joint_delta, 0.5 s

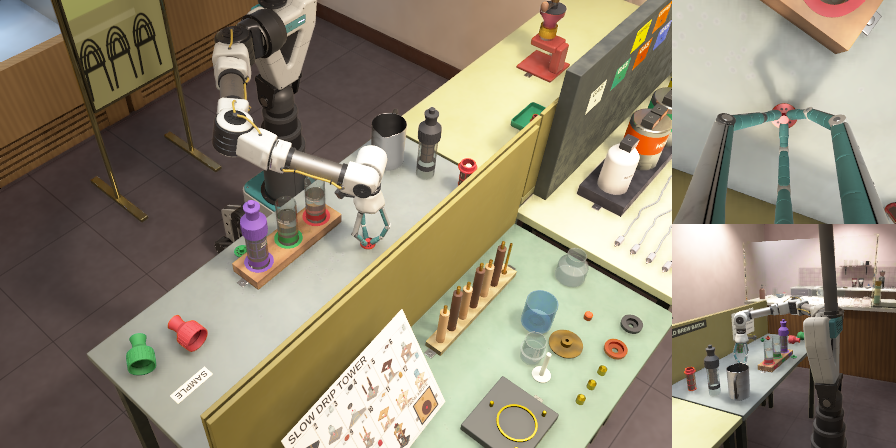R joints 100 47 -104 77 -85 79 119, 631 -271 20, 0 0 -100, 0 100 0, 10, tips 0 -11 199, 10 6 199, -11 6 199. Torso joints 266. Base. Camera 1488 -1327 1546, -46 50 -73, 74 67 -1

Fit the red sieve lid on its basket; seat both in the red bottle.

R520495508505507524509490t500513495i483490492m518490492 B500500500
